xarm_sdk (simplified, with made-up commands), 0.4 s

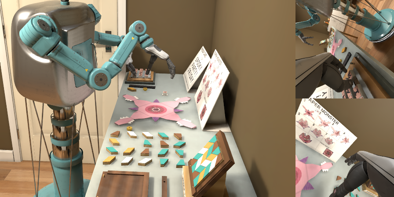R 478 51 257, 0 0 -100, 100 0 0, 96, tips 15 -12 123, 21 106 124, 4 106 125. L 179 608 56, 47 15 -87, -29 96 0, 15, tips 16 -26 124, 16 -68 125, 6 -44 65. Base. Camera 814 -1369 733, -25 89 -38, 96 27 3
right.set_servo_cartesian([478.1, 51.0, 257.1, -180.0, 0.0, 90.0])
right.set_gripper_position(850)
right.move_thumb(15.0, -12.0, 123.1)
right.move_index(21.2, 105.6, 124.2)
right.move_middle(4.1, 106.3, 125.3)
left.set_servo_cartesian([179.0, 608.0, 55.8, 179.8, 29.7, -163.3])
left.set_gripper_position(133)
left.move_thumb(16.1, -25.9, 123.5)
left.move_index(15.6, -67.8, 124.8)
left.move_middle(6.1, -44.0, 64.7)
base.move(0.0, 0.0, 0.0)

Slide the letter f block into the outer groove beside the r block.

right.set_servo_cartesian([478.0, 50.7, 256.9, -180.0, 0.0, 90.0])
left.set_servo_cartesian([239.4, 564.8, 81.2, 179.8, 22.1, -142.4])
left.set_gripper_position(170)
left.move_thumb(15.2, -22.7, 124.5)
left.move_index(14.6, -70.4, 125.8)
left.move_middle(6.1, -43.4, 73.0)
base.move(0.1, -0.2, 0.0)
